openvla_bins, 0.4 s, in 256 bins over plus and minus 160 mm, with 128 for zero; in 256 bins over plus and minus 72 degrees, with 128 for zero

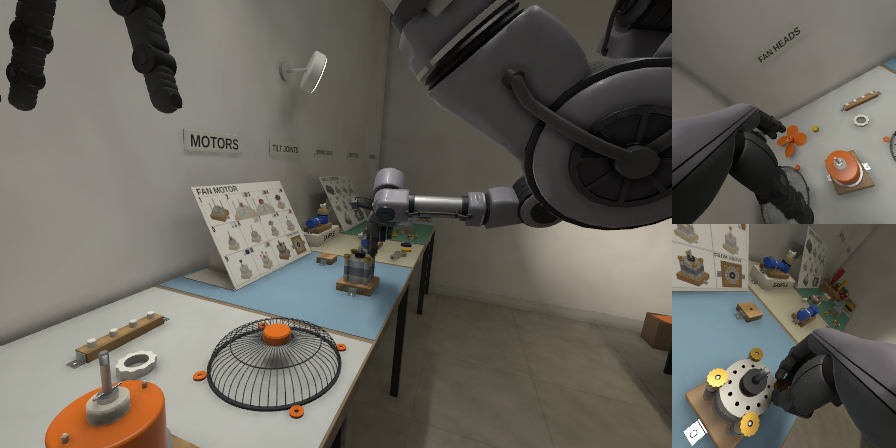R 105 79 921, -6 98 20, 2 -20 98, 12, tips 15 34 124, 22 60 124, 5 61 125, -11 40 59, -27 38 54. L -161 -84 202, -5 98 20, 99 8 -15, 96, tips 15 12 123, 26 -105 124, 5 -106 125, -16 -106 122, -40 -102 103. Base. Camera 360, 5 -98 -20

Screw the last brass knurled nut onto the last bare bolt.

128 128 129 124 210 145 0 127 119 131 128 131 129 128 131 129 128 128 128 128 127 128 128 128 128 128 128 128 255 128 128 128 128 128 128 128 128 128 128 128 128 128 128 128 128 128 128
